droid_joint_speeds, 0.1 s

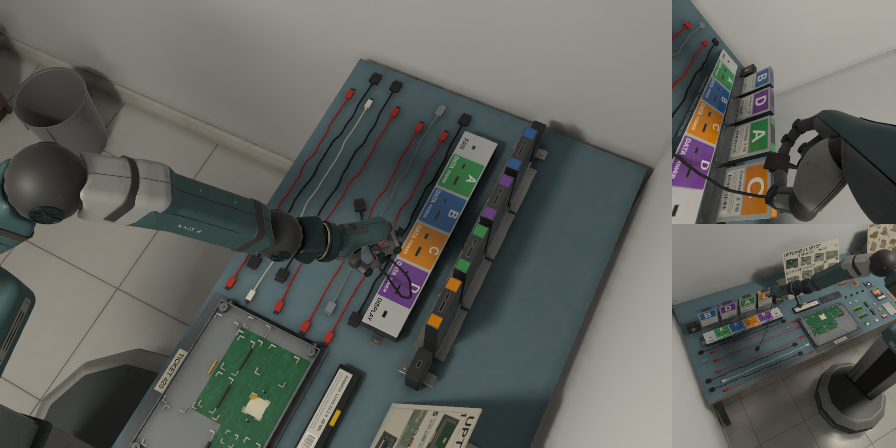R joints 65 51 90 -15 -30, 353 -646 217, -13 -44 -89, 74 -64 21, 8, tips 16 30 107, 24 62 109, 7 45 63. Torso joints 768. Base. Camera -157 -789 1431, 41 18 -89, 27 -96 -7

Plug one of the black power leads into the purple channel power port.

[-0.05, 0.35, -0.25, -0.14, -0.67, 1.00, 0.000, 0.000, 0.000, 0.000, 0.000, 0.000, 0.000, 0.000, 0.000, 0.000, 0.000, 0.000, 0.00]
